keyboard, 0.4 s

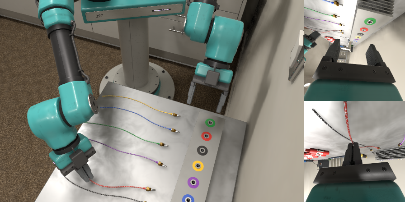R -173 693 259, 33 86 -40, 71 6 70, 2. L 149 597 427, -23 74 -63, 94 1 -34, 71. Camera 739, 0 81 59, 100 -1 0

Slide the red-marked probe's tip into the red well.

R> d78 r67 w1 k10 q1 j6 z2
